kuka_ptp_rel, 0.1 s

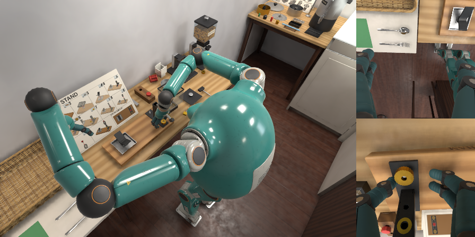R joints 94 26 -88 110 69 -79 15, 364 37 61, 18 1 -98, -1 100 1, 51, tips 0 -38 146, 12 30 146, -12 30 147. L joints -31 109 66 93 -69 110 -75, 333 494 380, 0 -1 -100, 0 -100 1, 126, tips 0 75 145, 12 -74 147, -12 -74 147. Torso joints 469. Base. Camera -196 552 1059, 40 -48 -79, -73 -68 4

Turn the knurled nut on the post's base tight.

R: PTP_REL {A1 -0.14, A2 0.18, A3 -0.10, A4 1.01, A5 -0.32, A6 -0.22, A7 0.81}
R: GRIP(50.0)
L: PTP_REL {A1 0.03, A2 0.00, A3 0.03, A4 0.08, A5 0.02, A6 0.03, A7 0.09}
